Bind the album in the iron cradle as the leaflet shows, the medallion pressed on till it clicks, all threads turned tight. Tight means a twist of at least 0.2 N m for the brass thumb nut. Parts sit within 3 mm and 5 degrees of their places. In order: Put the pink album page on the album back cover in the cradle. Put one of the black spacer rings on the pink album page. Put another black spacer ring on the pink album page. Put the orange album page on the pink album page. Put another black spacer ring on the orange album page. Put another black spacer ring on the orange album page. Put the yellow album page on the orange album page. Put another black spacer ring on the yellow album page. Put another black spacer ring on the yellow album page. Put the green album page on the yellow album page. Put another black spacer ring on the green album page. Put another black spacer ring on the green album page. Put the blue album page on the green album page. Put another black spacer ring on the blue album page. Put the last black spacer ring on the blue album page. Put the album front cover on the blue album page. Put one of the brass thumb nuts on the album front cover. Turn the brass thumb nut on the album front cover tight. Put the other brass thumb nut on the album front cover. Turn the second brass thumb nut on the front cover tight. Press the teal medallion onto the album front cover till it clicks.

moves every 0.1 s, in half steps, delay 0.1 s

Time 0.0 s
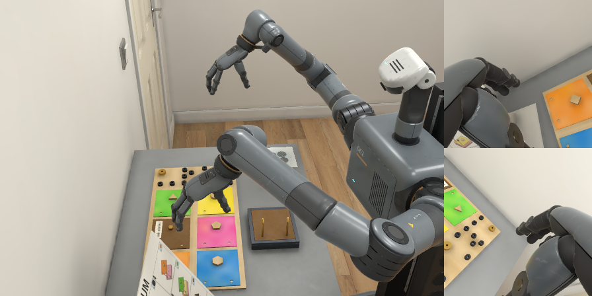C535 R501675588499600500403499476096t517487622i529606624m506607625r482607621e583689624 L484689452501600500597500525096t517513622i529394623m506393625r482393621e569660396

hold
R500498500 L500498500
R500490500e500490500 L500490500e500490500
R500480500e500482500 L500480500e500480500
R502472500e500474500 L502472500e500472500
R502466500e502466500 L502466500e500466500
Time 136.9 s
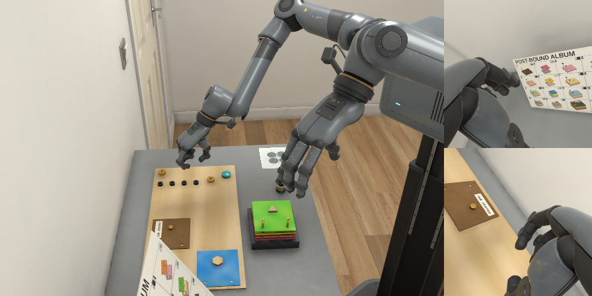C535 R466718543500600500413500451020t517521608i526572609m506544574r487540566e549621599 L536621406501600500578500562096t517513622i529394623m506393625r482393621e637593391

R416548554500492502500
R429566542500494502500
R451584529502494500500
R472584517
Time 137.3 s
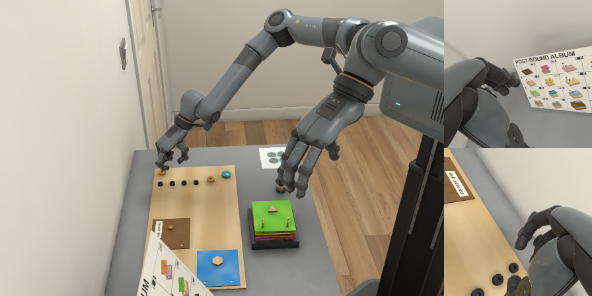C535 R450731552500600499415500447020t517521608i526572609m506544574r487540566e541634590 L536621406501600500578500562096t517513622i529394623m506393625r482393621e637593391

R490570506502498500500
R500544502
R502520502
R502504502
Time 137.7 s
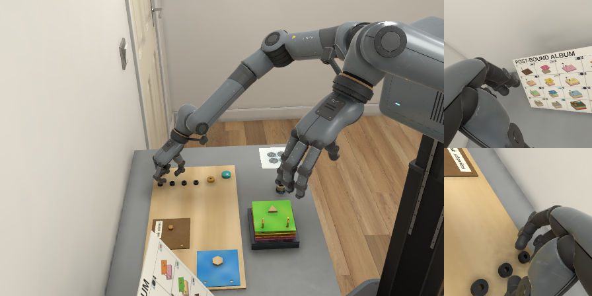C535 R449741553500600500416500446020t517521608i526572609m506544574r487540567e540643585 L536621406501600500578500562096t517513622i529394623m506393625r482393621e637593391

hold
hold
R500516498t500505500i499495500
R500532498
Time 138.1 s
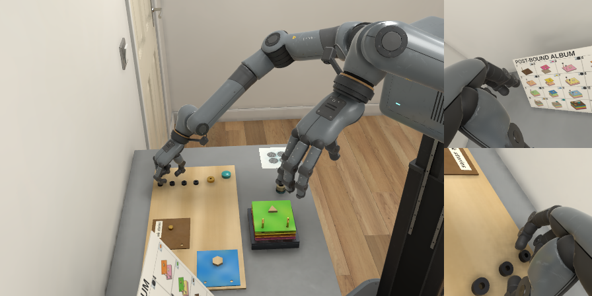C535 R449743553500600500416500446019t517521608i526571609m506544574r487540566e540644584 L536621406501600500578500562096t517513622i529394623m506393625r482393621e637593391

R500530496i499495500
R500520498i499495500
R500510500t500501500i499495500
Rt500502500i499495500
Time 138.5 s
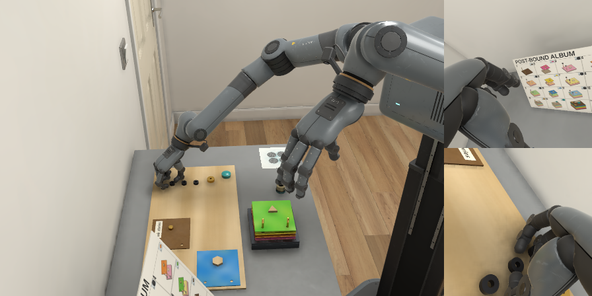C535 R449747553500600500416500446012t517526608i526564609m506544574r487540567e540648581 L536621406501600500578499562096t517513622i529394623m506393625r482393621e637593391

R502504502500500500500t500503500i499495500
Rt500504500i499495500
Rt500504500i499495500
Rt500504500i499495500
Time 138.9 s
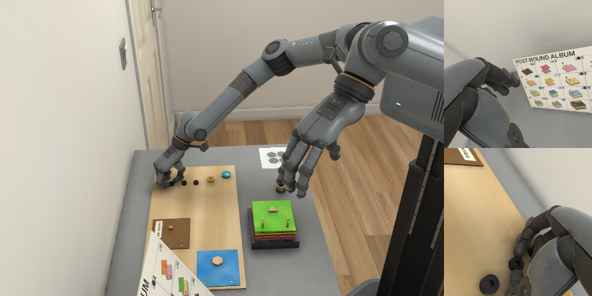C535 R449747553500600500416500446007t517528608i525559609m506544574r487540567e540649581 L536621406501600500578500562096t517513622i529394623m506393625r482393621e637593391

Rt501501499i500498499
Rt501503498i500497497m500500498r500500498
Rt501505497i500495496m500500497r500500497
R502502502t501505498
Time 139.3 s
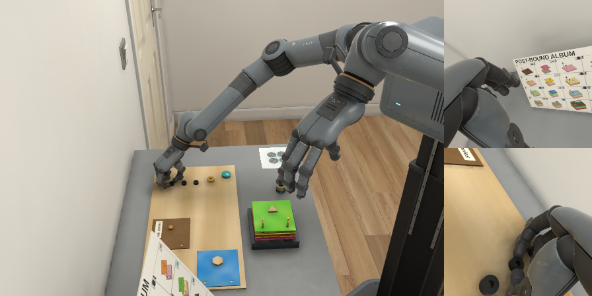C535 R449747553500600500416500446005t517530607i525558608m506544573r487540565e540649581 L536621406501600500578499562096t517513622i529394623m506393625r482393621e637593391

R502496500t501505499i500494498m500500497r500500497
R500490500m500500497r500500497
R500482500t501505499m500500497
R500476500t501506498m500500497r500500497
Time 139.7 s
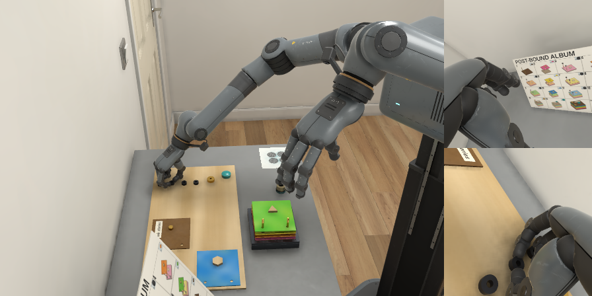C535 R449746553500600500416500446005t517530607i525558609m506544569r487540561e540647583 L536621406501600500578499562096t517513622i529394623m506393625r482393621e637593391

R502484500
Ri500494497m500500497r500501497
R500500500
hold
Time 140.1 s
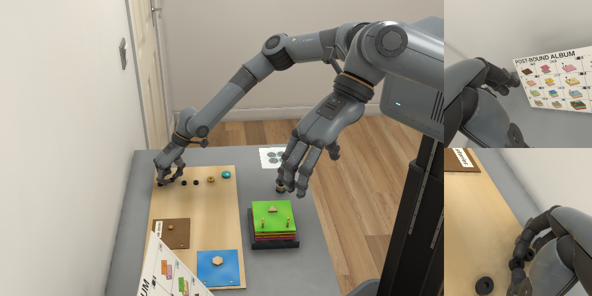C535 R449744553500600500416500446004t516530607i525558609m506544566r487541558e540645584 L536621406501600500578500562096t517513622i529394623m506393625r482393621e637593391

R500494500m500501498r500501498
R502472498e496470512
R506446496
R518418485
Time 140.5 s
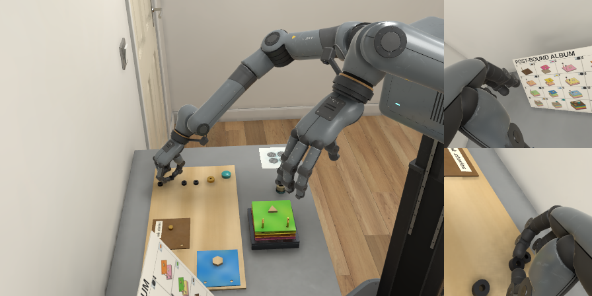C535 R449737552500600500416500446005t516530607i525558609m506545564r487542557e540639587 L535621406501600500578499562096t517513622i529394623m506393625r482393621e637593391

R533404473
R553410454
R572428436
R584452424
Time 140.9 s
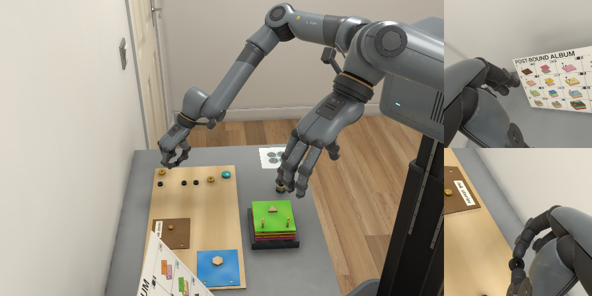C535 R460719543499600500416500446005t516530607i525558609m506545564r487542556e545622595 L536621406501600500578499562096t517513622i529394623m506393625r482393621e637593391

R590472417
R592488415
R592496415
R590498415
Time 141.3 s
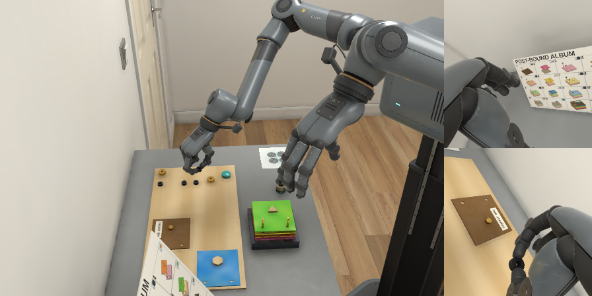C535 R477715527499600500416500446005t516530607i525558609m506545564r487542556e548620598 L536621406501600500578499562096t517513622i529394623m506393625r482393621e637593391

R590498415
R592500413500500498500
R592500415
R590498415
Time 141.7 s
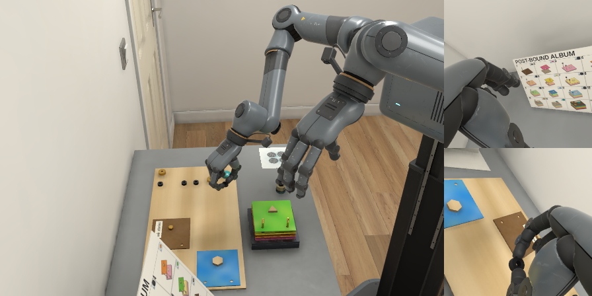C535 R499715506500600500415500447005t516530607i525558609m506545564r487542556e549632598 L536621406501600500578499562096t517513622i529394623m506393625r482393621e637593391

R588498415e495578472
R584502420e493578464
R574506432e495570460
R551514455
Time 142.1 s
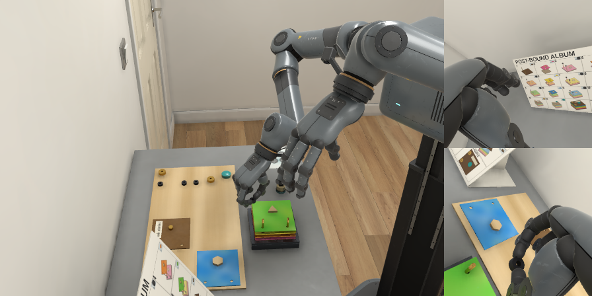C535 R515715491500600500415500447005t516530607i525558609m506545564r487542556e548645593 L536621406501600500578500562096t517513622i529394623m506393625r482393621e637593391

R525522477500500500500
R508518494t503506498m500500499r500501500
hold
hold
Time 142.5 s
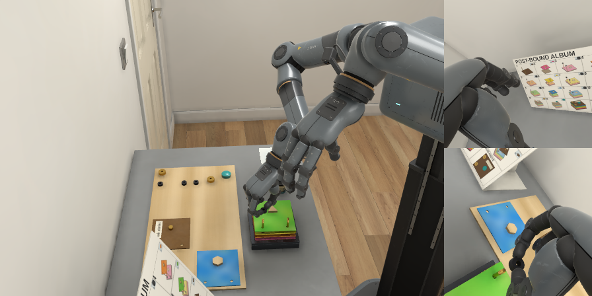C535 R520719486500600500415500447005t517530607i525558609m506545564r486543556e549654588 L536621406501600500578500562096t517513622i529394623m506393625r482393621e637593391

R500500500
R500502498
R500512498
R498522500
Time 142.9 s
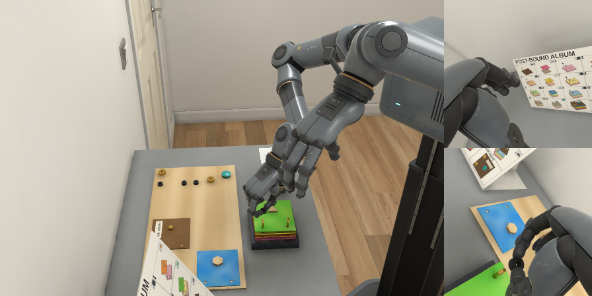C535 R520720486500600500415500447005t517530607i525558609m506545563r486543556e549655588 L536621406501600500578499562096t517513622i529394623m506393625r482393621e637593391

R498524500
R500522500
R500518500
R500512500
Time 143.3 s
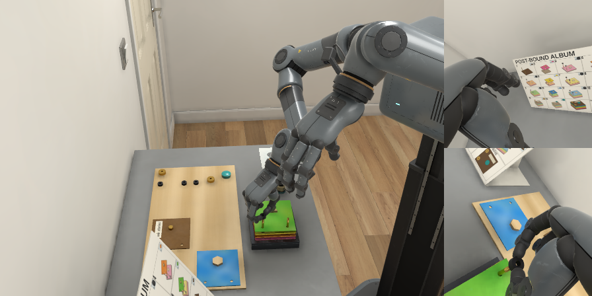C535 R520725486500600500415500447005t517530607i525558609m506545563r486543556e550657587 L536621406501600500578499562096t517513622i529394623m506393625r482393621e637593391

R500510500
R500512500
R500516500
R500518500
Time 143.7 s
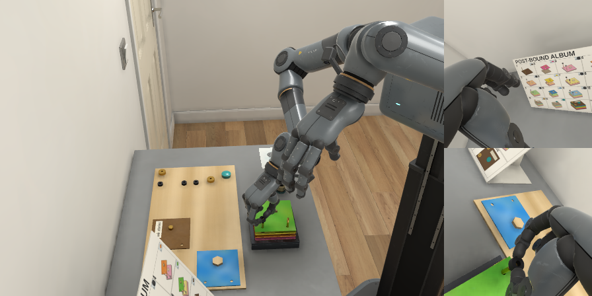C535 R520727486500600500415500447005t517530607i525558609m506545563r486543556e550658587 L536621406501600500578500562096t517513622i529394623m506393625r482393621e637593391

R500520500
R502524500
R502522500
R500518500
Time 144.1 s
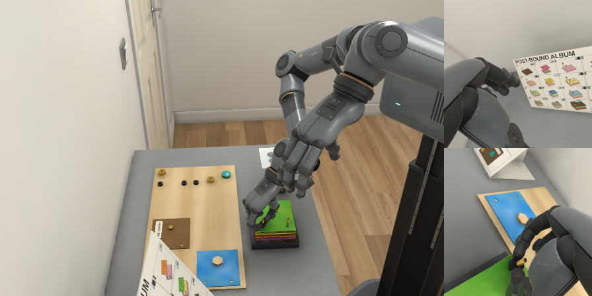C535 R520732486500600500415500447005t517530607i525558609m506545563r486543556e552661586 L536621406501600500578499562096t517513622i529394623m506393625r482393621e637593391

R500510500
hold
hold
Rt502505498
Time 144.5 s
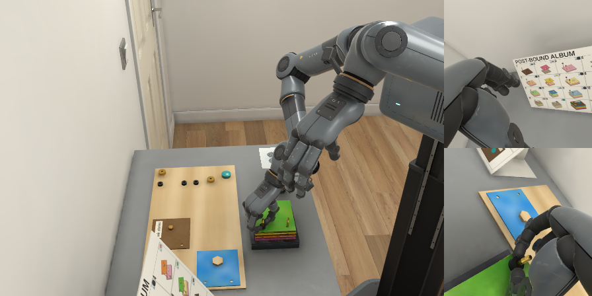C535 R520734486500600500415500447005t517530607i525558609m506545563r486543556e552662586 L536621406501600500578500562096t517513622i529394623m506393625r482393621e637593391

Rt501502499i500498499
R500498500t500499500i500501500
hold
Rt500498500i500502500
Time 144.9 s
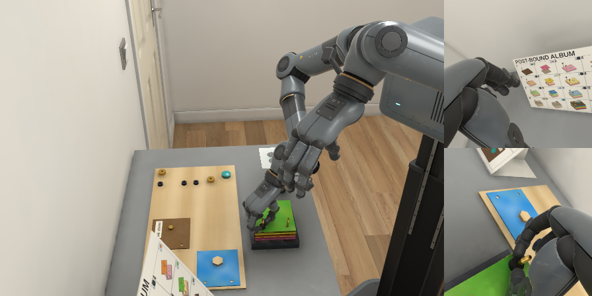C535 R520733486500600500415500447007t517529607i525559609m506545563r486543556e552661586 L536621406501600500578499562096t517513622i529394623m506393625r482393621e637593391

Rt500497500i500502500
Rt500495501i500505500m500500501
Rt500491501i501512500m500499505r500499504
Rt500494500i501510500m500498507r500499505
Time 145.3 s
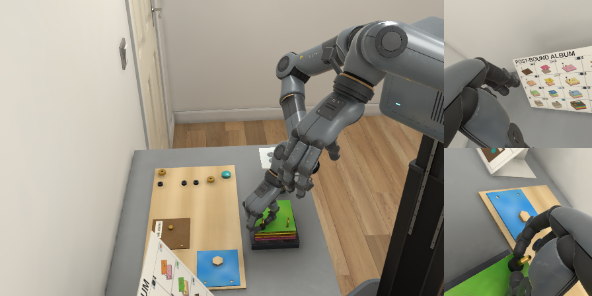C535 R520733486500600500415500447014t517524608i526565609m506545565r486543557e552661586 L536621406501600500578499562096t517513622i529394623m506393625r482393621e637593391

Rm500498508r500499505
R500498500m500500506r500499505
R500478500t500501500m500501505r500499505e492486504
R498452502r500499504e486472510
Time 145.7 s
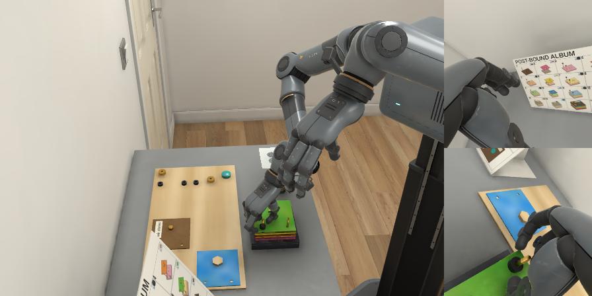C535 R520731486500600500415500447021t517520608i526571609m506543573r487541564e552660586 L536621406501600500578499562096t517513622i529394623m506393625r482393621e637593391

R484430514500502500500r500499503e483452521
R467420529500504500500e481432531
R441442550500506500500
R418474568500508500500
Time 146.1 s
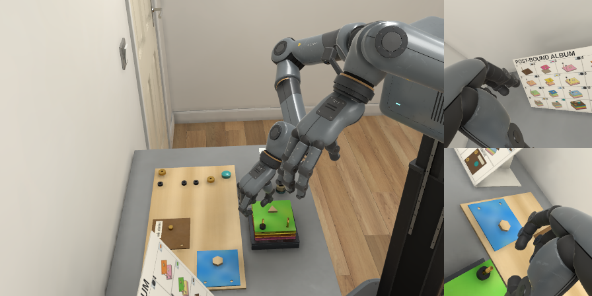C535 R513717492500600500414500449020t517521608i526571609m506544575r487540567e548647592 L536621406501600500578499562096t517513622i529394623m506393625r482393621e637593391

R406494579500512500500
R404500579500514500500
R404500579500514500500e498446514
R406500579500514500500
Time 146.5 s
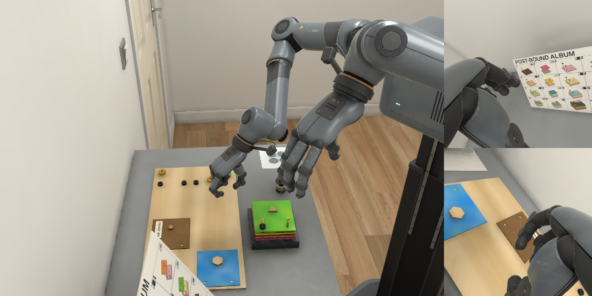C535 R492716509500600500410500457020t517521608i526571609m506544575r487540567e549634597 L536621406501600500578500562096t517513622i529394623m506393625r482393621e637593391

R404500579500514500500
R404500579502516500500
R404500579502516502500
R406502579500516502500
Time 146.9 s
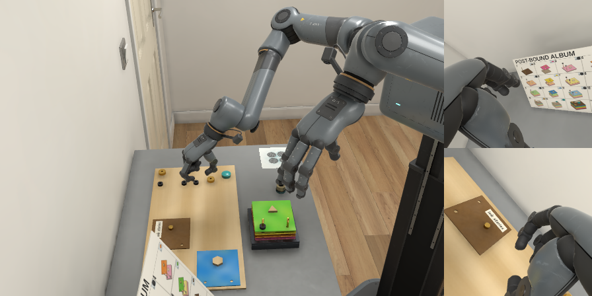C535 R471716527500600500405500468020t517521608i526571609m506544575r487540567e548629597 L536621406501600500578500562096t517513622i529394623m506393625r482393621e637593391

R406508579500516500500
R408514577500514500500
R408530573500514502500
R416550566502512502500
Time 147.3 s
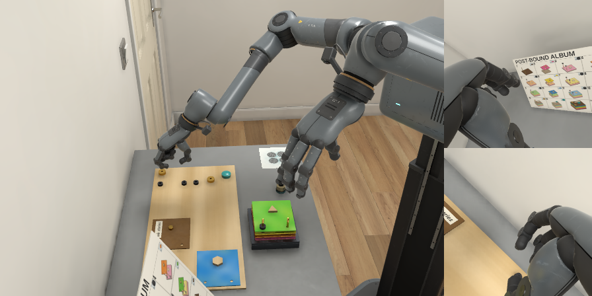C535 R450719544501600499402500479020t517521608i526571609m506544575r487540567e544634593 L536621406501600500578500562096t517513622i529394623m506393625r482393621e637593391

R434574554502510502500
R453592537502508502500
R477588519502506502500
R492566504
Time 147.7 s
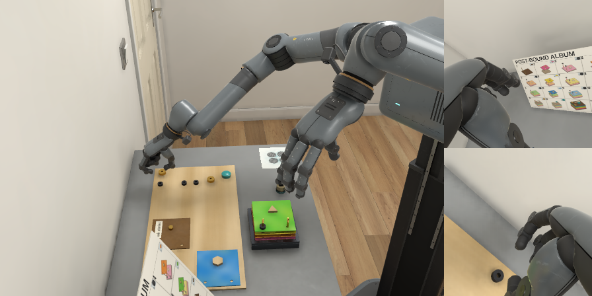C535 R440736553501600500401500485020t517521608i526571609m506544575r487540567e541649582 L535621406501600500578500562096t517513622i529394623m506393625r482393621e637593391

R500538500
hold
hold
hold
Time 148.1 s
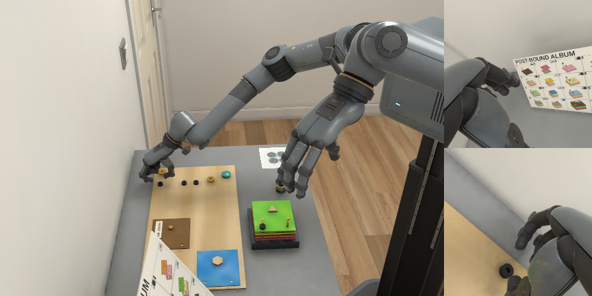C535 R439741553500600500401500485020t517521608i526571609m506544575r487540567e541652579 L536621406501600500578500562096t517513622i529394623m506393625r482393621e637593391

R500518500t501502500i500498500
R500532500t500505500i499495500
R502532500
R500520500i500495500
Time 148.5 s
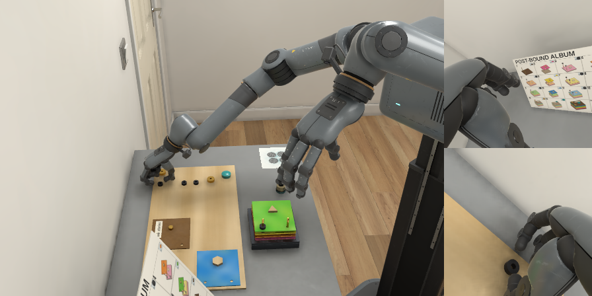C535 R439746553500600500401500485015t517525608i526567609m506544575r487540567e540655576 L536621406501600500578499562096t517513622i529394623m506393625r482393621e637593391

R502510500t500502500i499495500
Ri499495500
Rt500502500i499495500
Rt500503500i499495500
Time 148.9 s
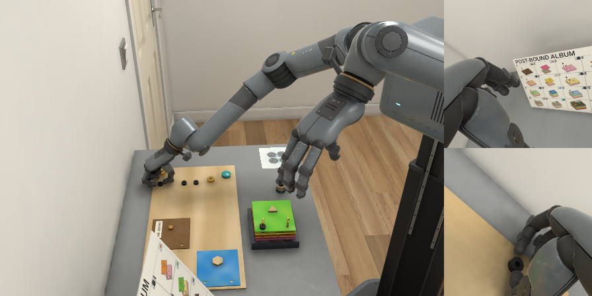C535 R440747553500600500401500485010t517527608i525563609m506544575r487540567e540656575 L536621406501600500578500562096t517513622i529394623m506393625r482393621e637593391

Rt500504500i499495500
Ri499495500
Rt500499500i500499500
R500504500t501501499i500498499m500500499r500500499
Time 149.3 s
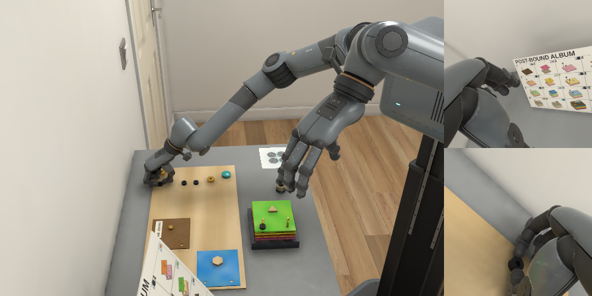C535 R440747553500600500401500485006t517529608i525558610m506544575r487540567e540656575 L536621406501600500578500562096t517513622i529394623m506393625r482393621e637593391

Rt501504498i500496497m500500497r500500497
R500502500t501506498i500495497
R500498500m500500497r500500497e496490502
R500492500t501506498i500494497m500500497r500500497
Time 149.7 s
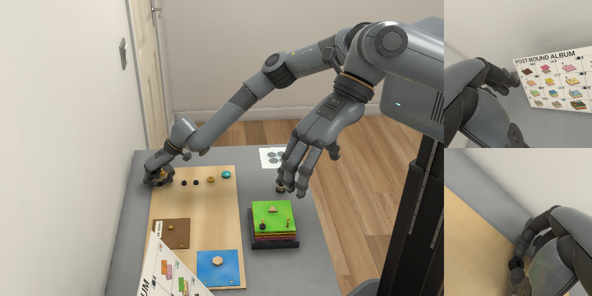C535 R440747553500600500401500485005t517530607i525558608m506544572r487540564e540656575 L536621406501600500578500562096t517513622i529394623m506393625r482393621e637593391

R500480500m500500497r500500497
R500474500m500500497r500500497
R500482500
Rm500500497r500500497
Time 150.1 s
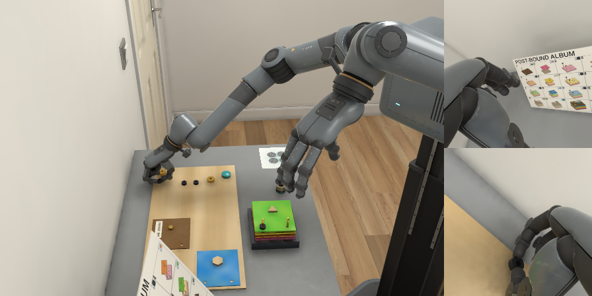C535 R439743553500600500401500485004t517530607i525558609m506544568r487540560e540653578 L536621406501600500578499562096t517513622i529394623m506393625r482393621e637593391

hold
hold
R502476500m500500497r500501498
R506448498500498500500
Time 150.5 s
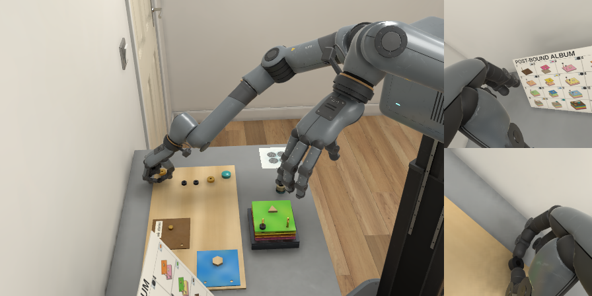C535 R440742553500600500401500485004t517530607i525558609m506544566r487540558e540651579 L535621406501600500578499562096t517513622i529394623m506393625r482393621e637593391

R518420489500494500500
R533406479498492498500m500501499r500502499
R555410466498492498500
R575426452500490498500
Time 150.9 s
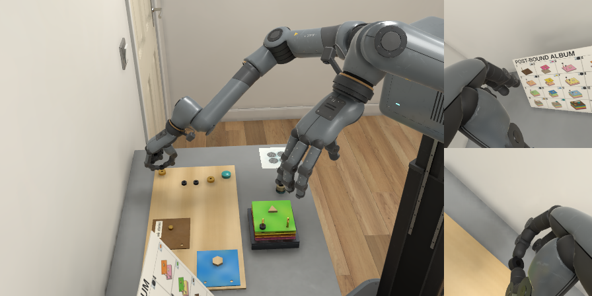C535 R446723549500600500402500480005t517530607i525558609m506545563r486543556e544637591 L536621406501600500578499562096t517513622i529394623m506393625r482393621e637593391

R586450441500488500500
R594468437500488498500
R598484433498488498500
R600494431498488498500
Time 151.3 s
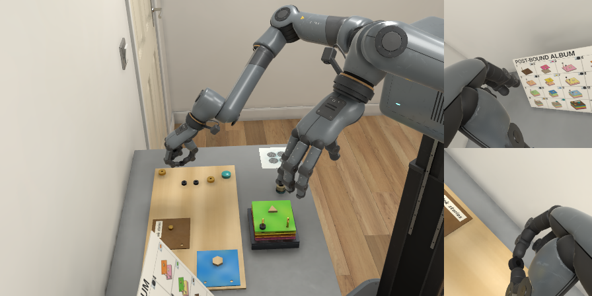C535 R466715535499600500404499472005t517530607i525558609m506545563r486543556e548627598 L536621406501600500578499562096t517513622i529394623m506393625r482393621e637593391

R600500433500488498500e510488510
R600500433500486498500e506494506
R598500433498486498500e506508504
R598498433498486500500e506516504
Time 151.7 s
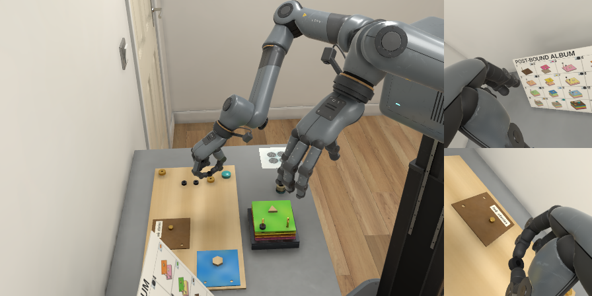C535 R488715520500600500407500463005t517530607i525558609m506545563r486543556e551626600 L536621406501600500578499562096t517513622i529394623m506393625r482393621e637593391

R598500435500486500500
R598500433500488498500
R596498433500488498500
R598500433500488498500
